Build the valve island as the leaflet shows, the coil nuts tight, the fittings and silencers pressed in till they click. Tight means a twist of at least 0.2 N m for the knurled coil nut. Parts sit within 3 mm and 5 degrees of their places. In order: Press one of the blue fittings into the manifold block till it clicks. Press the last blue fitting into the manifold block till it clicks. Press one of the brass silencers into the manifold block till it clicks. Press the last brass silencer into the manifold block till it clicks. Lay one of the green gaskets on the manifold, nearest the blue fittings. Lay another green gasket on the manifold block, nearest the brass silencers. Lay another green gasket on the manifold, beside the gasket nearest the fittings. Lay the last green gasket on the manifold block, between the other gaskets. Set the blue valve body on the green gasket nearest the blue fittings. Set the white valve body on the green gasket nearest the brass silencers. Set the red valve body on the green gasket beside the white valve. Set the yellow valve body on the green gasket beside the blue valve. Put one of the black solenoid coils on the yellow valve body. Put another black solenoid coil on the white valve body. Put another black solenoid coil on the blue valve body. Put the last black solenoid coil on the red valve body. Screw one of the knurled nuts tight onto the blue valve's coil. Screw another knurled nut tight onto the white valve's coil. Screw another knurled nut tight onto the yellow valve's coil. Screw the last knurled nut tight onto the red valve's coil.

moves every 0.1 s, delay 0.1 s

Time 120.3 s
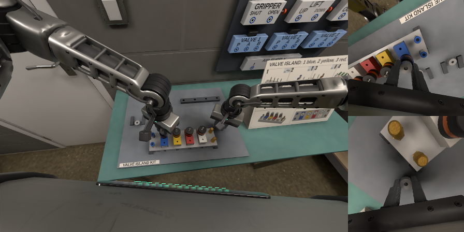C557 R552624314500600500409500542024e608535284 L489603298500600500424500565025e425518310 E504557

L500500500500509500500e500496500
L500500500500465500500
L500499500500445500500
L500500500500441500500
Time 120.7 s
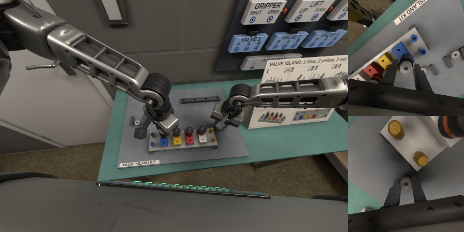C557 R552624314500600500409500542024e608535284 L489603298500600500420500561035e425517310 E504557

L500500500500441500500e497502500
L500500500500440500500
L500500500500440500500
L500500500500441500500
